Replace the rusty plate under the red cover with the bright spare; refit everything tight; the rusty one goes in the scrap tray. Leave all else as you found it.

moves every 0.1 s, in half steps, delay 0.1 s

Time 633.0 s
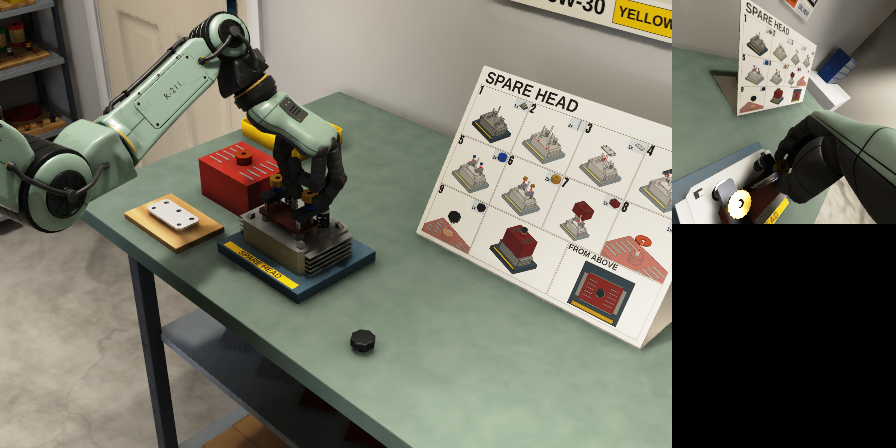C532 R490663531500600500595500467017t520538648i531574649m508575649r487549576e413623466

R499498498500444500500m500494498r500500497
R499498496500430500500t501516495i499490497m500492497r500500497
R499498498500428500500t501519494i498488497m499491497r500501497
R499498498502428499500t501521493i498487496m500490496r500501497
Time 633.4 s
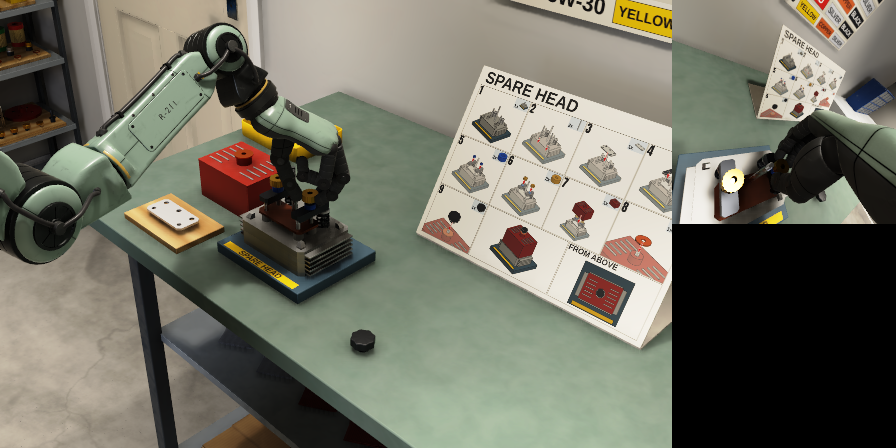C532 R490663530500600499599501515016t520538648i531574650m508574649r487549572e411630456

R499498498502428499500r500501497
R499498498502430499500i498487496r500501497
R499498498502430499500t501519494m500491497
R501498498501430502500
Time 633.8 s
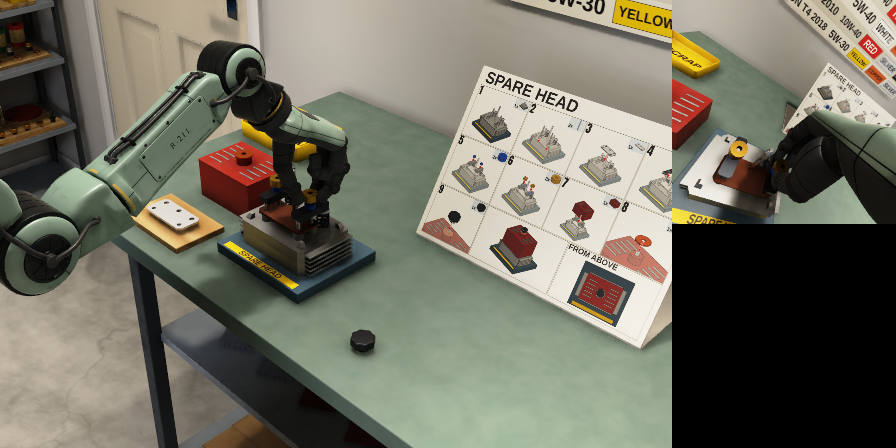C532 R490663530501600500577500564016t520539648i531574650m508574649r487550569e413633449

R501498498501432502500t501517495i498489497m499492497r500501499
R501500498501432502500t501515495i498490497m499493497
R501500498501430502500t500513496i498492497
R501500498501428502500t500511497m500495498
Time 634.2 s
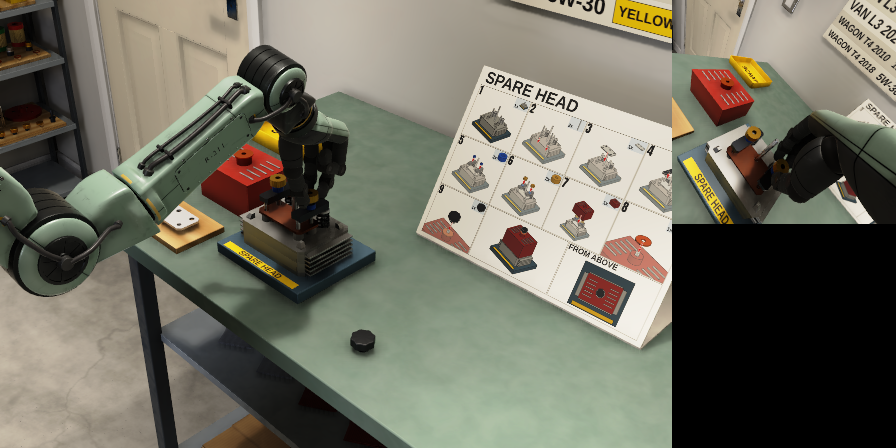C532 R490663530501600499533500594016t520538648i531574650m507574649r487551568e421630448

R501498498501430502500t500509498i499493498m500496499
R501498498501450502500t500504499i500497499m500498499
Rt500501500i500500501m500499500
R498500499501518502500t500500499m500501500
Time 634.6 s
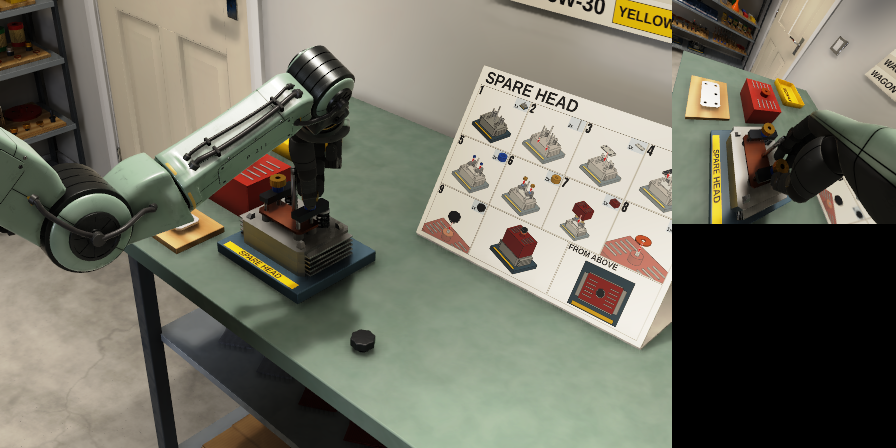C532 R491663530500600500498500600018t520538648i531575650m507575649r487551568e429624450

R498500499500552500500t499499500i500500499
R498500499500568500500i500500499m500501499
R498500501500570500500t500498500i500502499m500502499
R500500500500568500500t500497500i500504500m500503499
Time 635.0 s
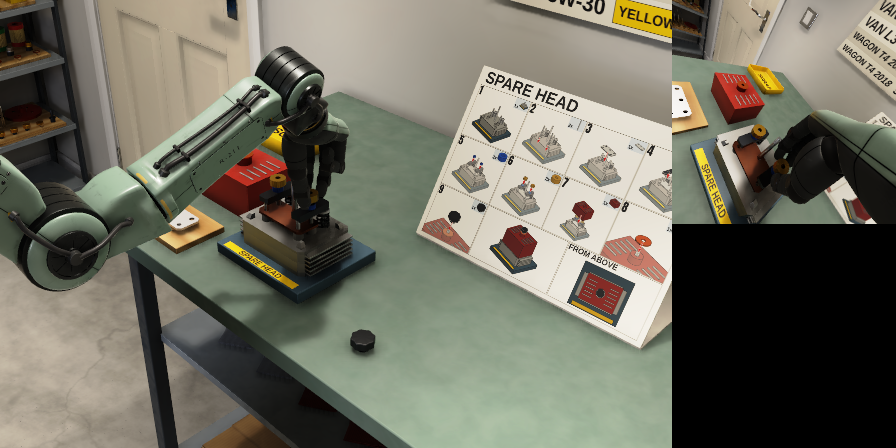C532 R490663530499600500543500590021t520536648i532576650m507577649r487551568e419631447

R500500500499568498500m500503500
R498500501499570498500i500502500m500502500
R497500503498568499500i499502500r500499503
R499500502498568499500t500499501i499501500m500500501r500498507
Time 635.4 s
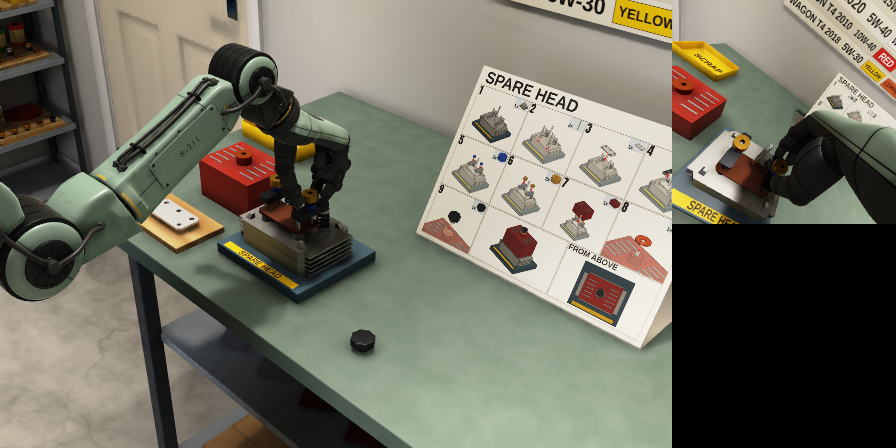C532 R490663530500600501583500556027t520534648i531580650m507580649r487551568e412633449

R499500502498570501500t500498501r500497508
R499500502498570501500m501500501r500498508
R499500504498570499500t500501500i500498500m501499500r500499506
R499500504498574499500t500505500i500495500m501496500
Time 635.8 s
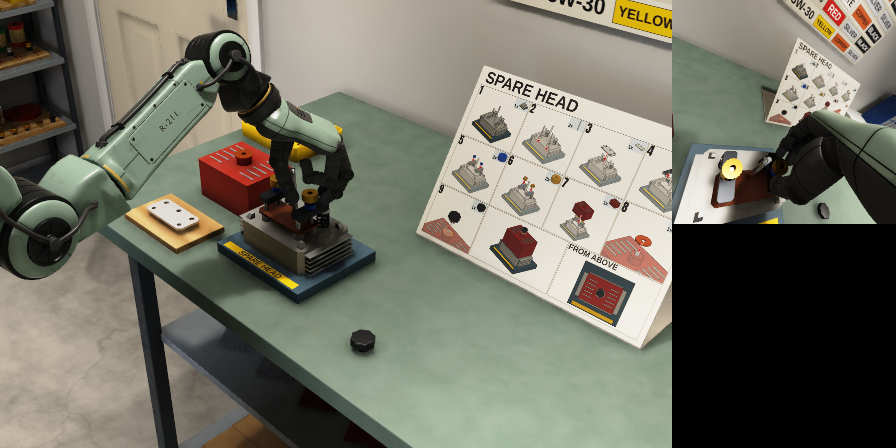C532 R490663530500600501600500505029t519532649i531581650m508580650r487548578e411630457

R499500502498576501500t500506500i500494500m500495500
R501500502498552501500t500502500i500499500m500499500
Rt501508498i500496499m499496499r500500499
R499498498498478501500t501515495i499493497m499493497r500500496
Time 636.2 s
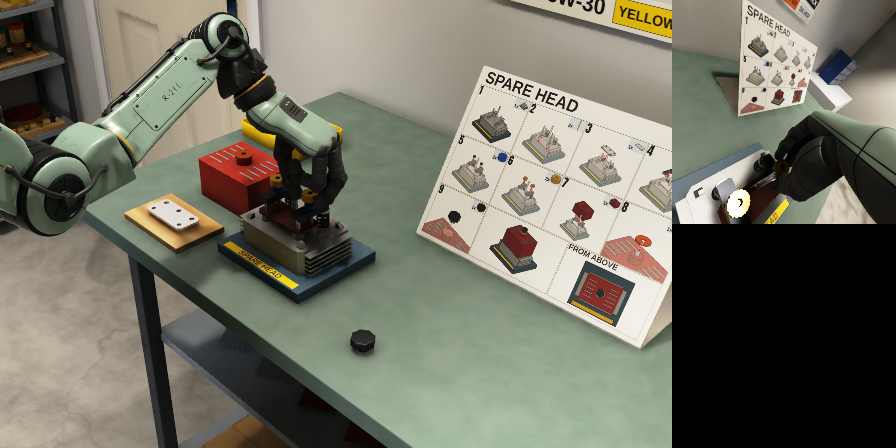C532 R490663531500600501595500468020t519537649i531576650m508577650r487548580e413623466

R498498499498442501500t502521493i499490497m499490496
R499498496500428500500t502521493i498490497m500491496r500500496
R501498496500426500500i498489497m500490496r500500497
R501498498500426500500t501521493r500500497
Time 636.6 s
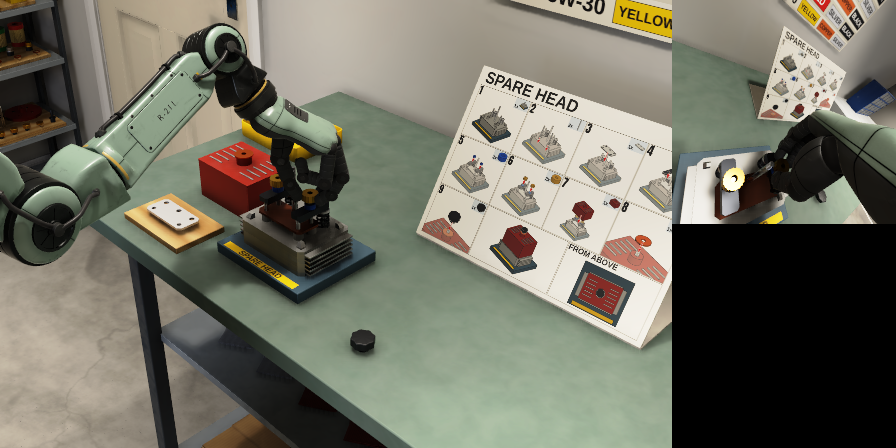C532 R490663530500600499599500516016t521540648i531575650m508575649r487548575e411631456

R501498498502428499500i498488496r500500497
R501498498502430501500t500519494i499489497r500501497
R501498498501430502500t500518494i499490497m500492497r500501497
R501498498500430500500t500516495i499491497r500501497
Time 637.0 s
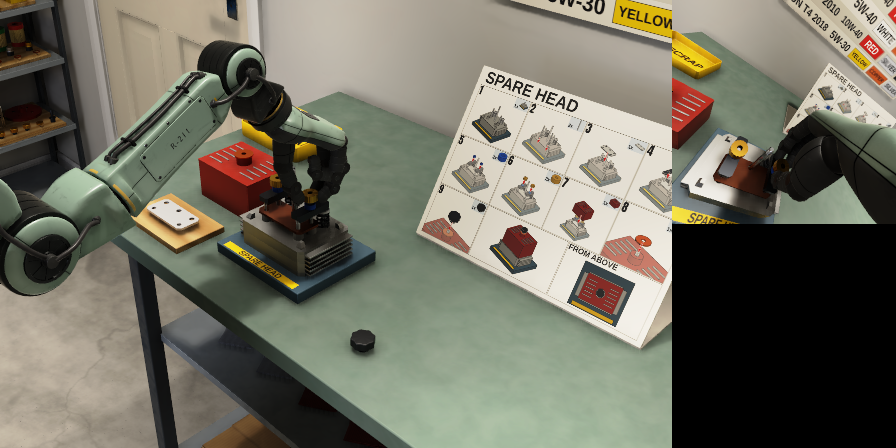C532 R490663530500600499576501565016t521540648i531575650m508575649r487549571e413633449

R501498498502430499500t499514495m500493497r500501497
R501498498502430501500t499513496i498493498m500494498r500501498
R502498499501430502500t499512496r500502499
R502498499501428502500r500502499
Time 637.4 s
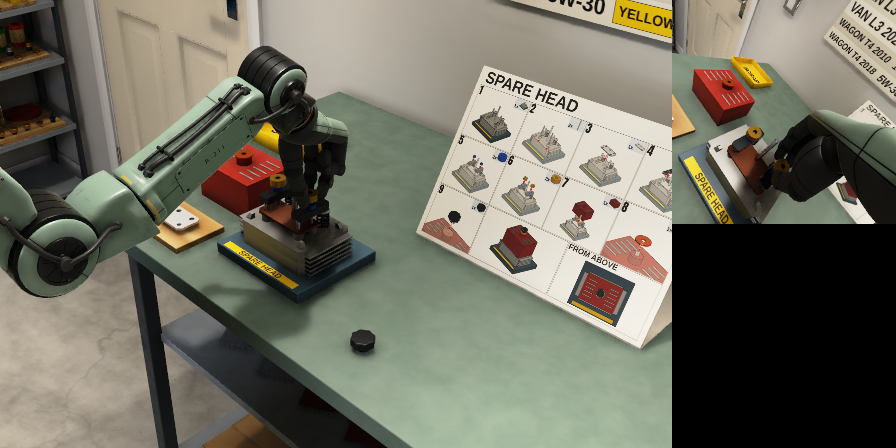C532 R490663530501600499533500595017t520539648i531575650m508575650r487550568e421630448

R502498499501430502500t500511497i499494498m500494498
R502498499501452502500t500505499i500497499m500498499r500499500
Rt501500500i500501500m500501500
R499498498501520502500t500499500
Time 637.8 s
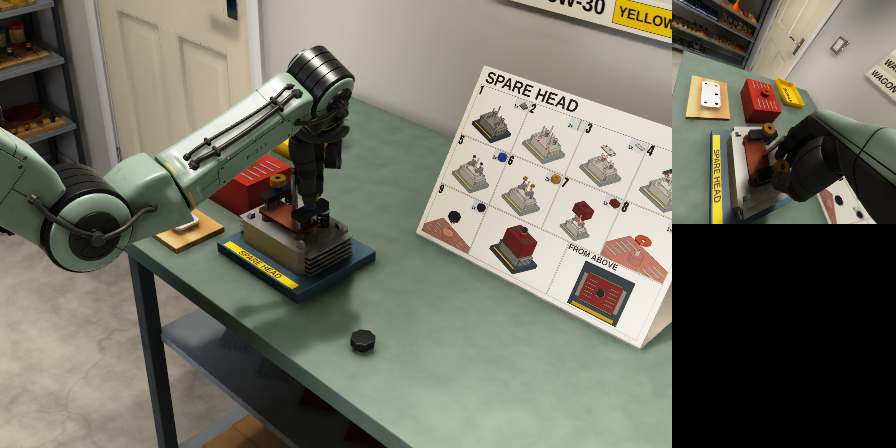C532 R490663530500600500498500600018t520538648i531576650m508575650r487551568e429624450

R498498499500554500500i500501500m500501500
R498500501500568500500t499499500i500501500m500501500
R498500501500570500500t500498500i500502500m500502500
R498500501499570498500t500497500i500504500m500503500
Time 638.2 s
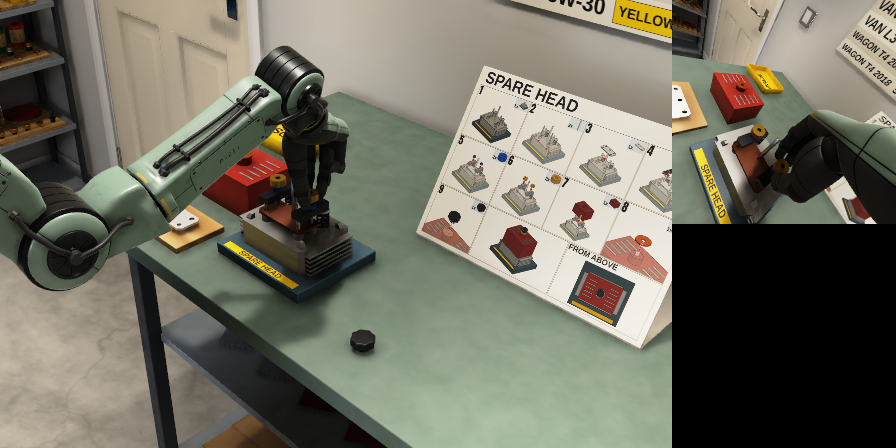C532 R490663530499600500538500593022t520537648i531578650m508578650r487550568e422629448

R498500501499570498500i500503500
R499500502499568498500t500497500i500501500r500499503
R499500502499568498500r500499506
R499500502498570501500t500498500r500498509
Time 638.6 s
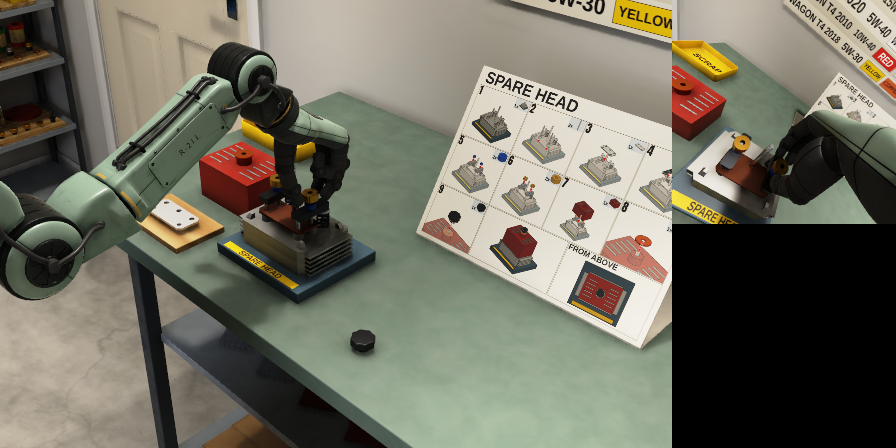C532 R490663530500600501583500555028t519533648i531580650m508580650r487549571e412633449

R499502502498570501500r500499507
R499500502498570499500r500499506
R499500502498572499500t500501500i500499500m500498500
R501500502498574501500t500504500i500496500m500494500r500500502
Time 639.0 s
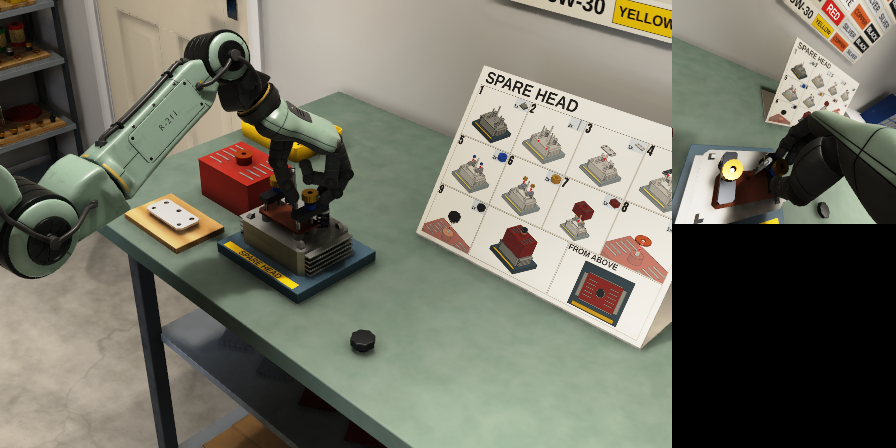C532 R490663530500600501600500503028t519532648i531580650m508580650r487548579e411629458

R501500502498574501500
R501498502498550501500t500504500i500495500
R498498501498514501500t500499500i500499500m500499499
R498500499498472501500t501508498i499497499m500495498r500500498
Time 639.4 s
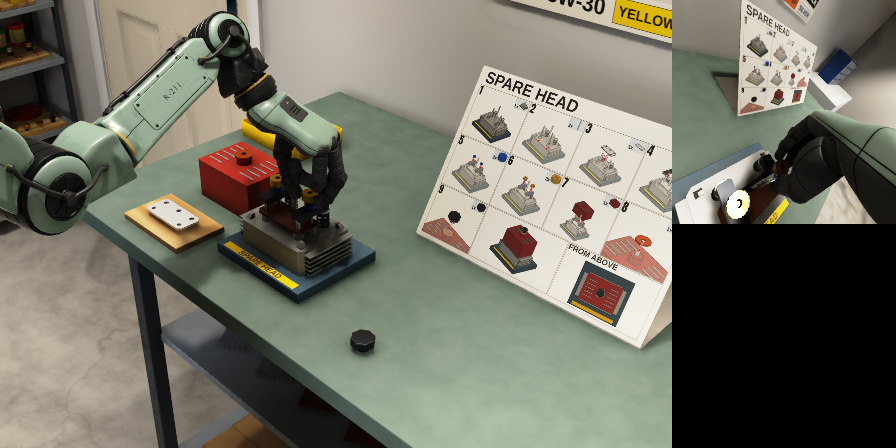C532 R490663531500600501595500468021t519536649i531576650m508576650r487548579e413623466

R498500499498440501500t502516495i499493497m499491496r500500496
R499498498500428500500t502521493i498490496m499489495
R499498498502426499500t501521493i499489496m499489495r500500496
R499498498502428499500r500500497
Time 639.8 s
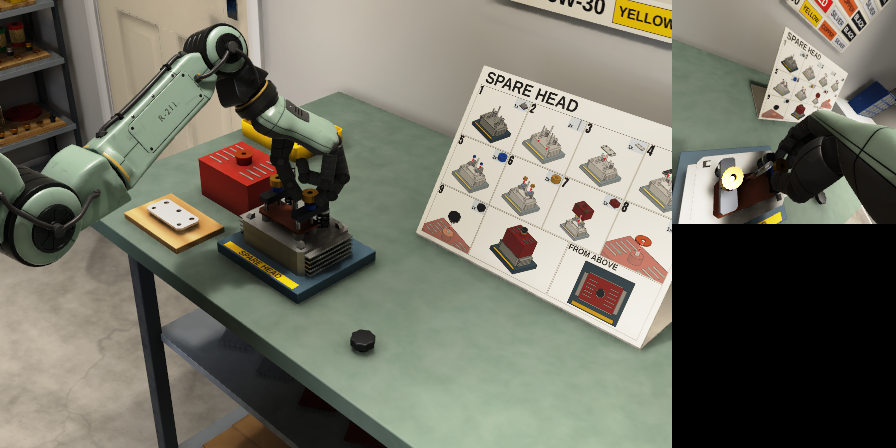C532 R490663530500600500598500518016t521539647i530575649m507574649r487548575e411631455

R499498498500430500500i499488497r500500497
R500498500500430500500r500501497
R500498500502430501500m500489496r500501497
R500498500502432501500
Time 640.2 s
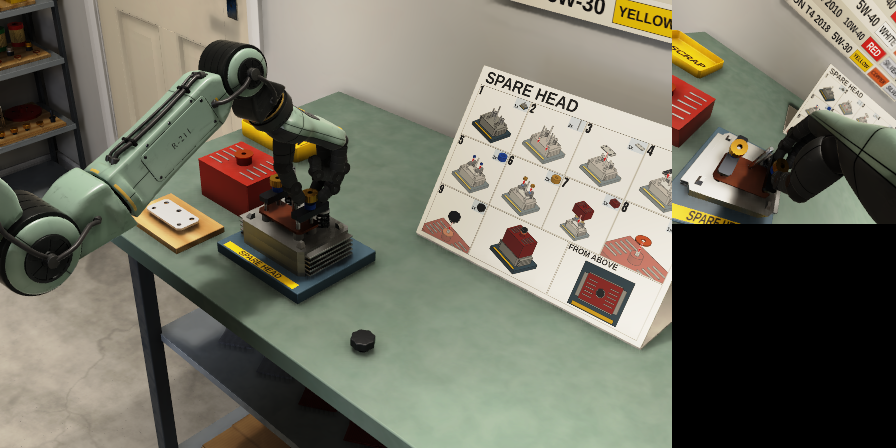C532 R490663530500600499575500566015t520540648i531575650m507574649r487549571e414633449

R500498500502432501500t501520493r500501497
R499498498501430502500
R499498498500430500500
R500500500500430500500t501520493r500502499
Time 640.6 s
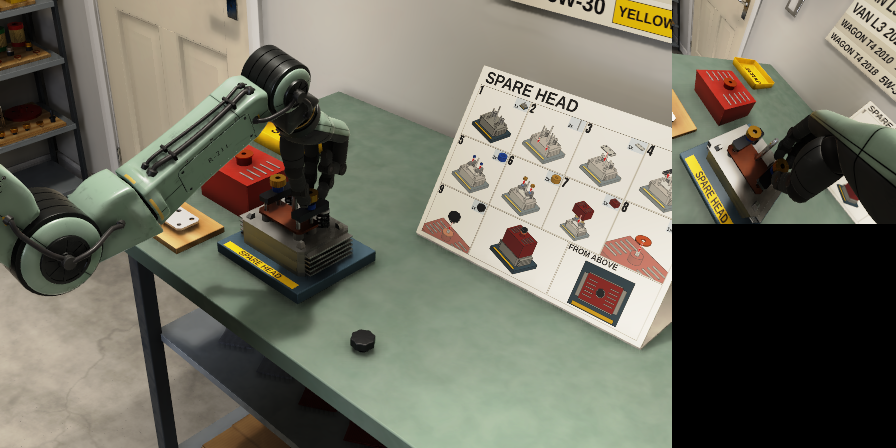C532 R490663530501600499531500595015t520539648i531574650m507573649r487550569e422629448

R499498498501432502500
R499494498501456502500
R499492498
R498490499
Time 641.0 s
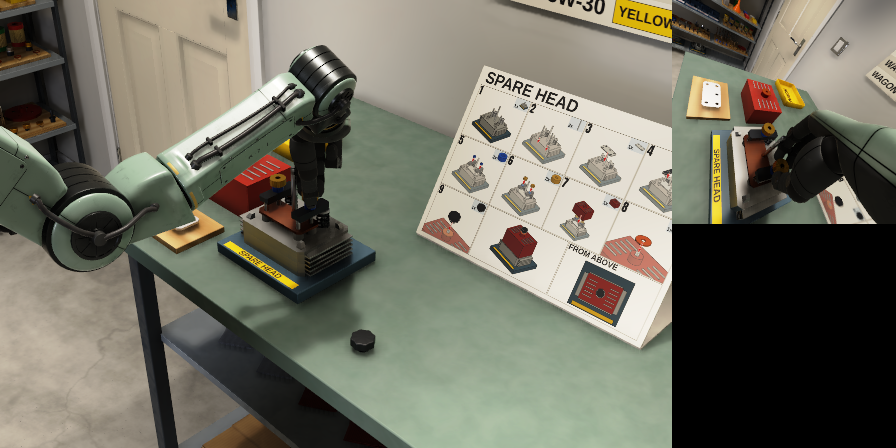C532 R491663530500600500498500600015t520539648i531575650m507573650r487552568e429624450

R498492499500500500500
R498492499
hold
Rt501516495i498491497m500491496
R498496499t500506498i499497499m500497499
